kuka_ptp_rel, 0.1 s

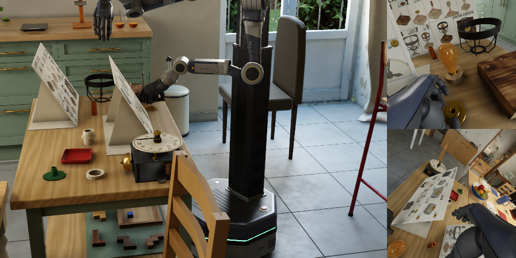R joints 44 75 -60 83 84 -82 -23, 552 -176 1136, 0 0 -100, 57 82 0, 96, tips 15 -12 123, 21 106 124, 4 106 125, -13 107 122, -28 104 102. L joints 29 11 -75 87 14 -47 31, 399 -93 829, -14 -36 -92, -93 36 0, 29, tips 16 -17 107, 16 -78 108, 6 -44 74, -10 -40 66, -22 -39 60. Torso joints 672. Base. Camera 1615 1781 1576, -57 -74 -36, -79 61 1

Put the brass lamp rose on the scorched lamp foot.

L: PTP_REL {A1 0.17, A2 -0.18, A3 -0.04, A4 -0.19, A5 -0.03, A6 0.24, A7 -0.22}
L: GRIP(29.2)
